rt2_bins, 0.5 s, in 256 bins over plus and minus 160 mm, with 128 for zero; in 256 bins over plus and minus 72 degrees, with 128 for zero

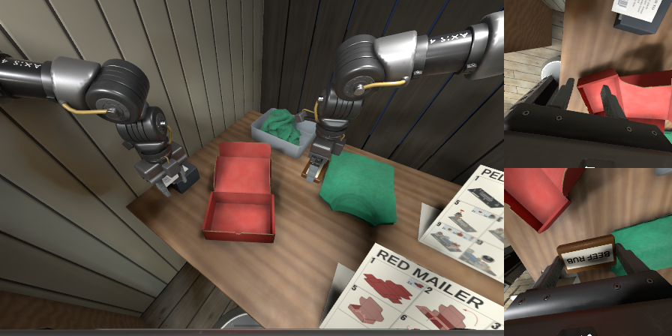R 508 -191 256, 0 -1 -100, 85 -52 1, 94. L 459 224 230, 1 0 -100, 82 -57 1, 50. Base. Head 0 48. Camera 129 1 664, 67 0 -74, 0 -100 0

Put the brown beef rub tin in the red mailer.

0 114 229 89 128 128 150 55 128 128 128 128 128 128 139 128 128 128 128 128
